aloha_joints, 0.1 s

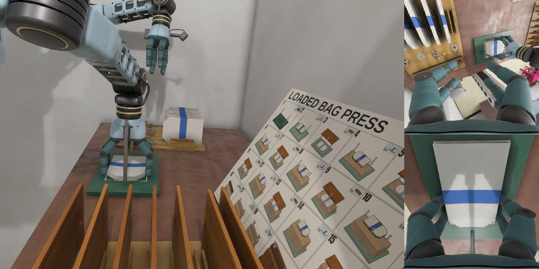R joints 84 -3 -112 78 88 -67 78, 408 79 27, 0 0 -100, 100 7 0, 88, tips 19 -52 131, 19 53 132, -19 52 132, -19 -52 132. L joints 74 76 -60 94 -71 100 -75, 448 358 266, -4 -38 -93, -9 -92 38, 49, tips 19 33 131, 19 -33 131, -19 -33 131, -19 33 131. Torso joints 740. Base. Camera 517 -639 333, 10 96 -27, 99 -7 10
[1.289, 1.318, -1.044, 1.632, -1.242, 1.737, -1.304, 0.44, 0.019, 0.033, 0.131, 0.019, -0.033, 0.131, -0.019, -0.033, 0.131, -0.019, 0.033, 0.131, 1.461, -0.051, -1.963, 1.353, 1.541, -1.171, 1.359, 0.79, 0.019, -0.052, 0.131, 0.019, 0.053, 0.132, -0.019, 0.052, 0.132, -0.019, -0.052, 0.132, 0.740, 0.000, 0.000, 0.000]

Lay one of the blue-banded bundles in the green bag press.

[1.289, 1.317, -1.044, 1.632, -1.242, 1.738, -1.304, 0.45, 0.019, 0.033, 0.131, 0.019, -0.034, 0.131, -0.019, -0.034, 0.131, -0.019, 0.033, 0.131, 1.461, -0.051, -1.962, 1.353, 1.542, -1.170, 1.359, 0.66, 0.019, -0.051, 0.131, 0.019, 0.050, 0.132, -0.019, 0.050, 0.132, -0.019, -0.050, 0.132, 0.740, 0.000, 0.000, 0.000]
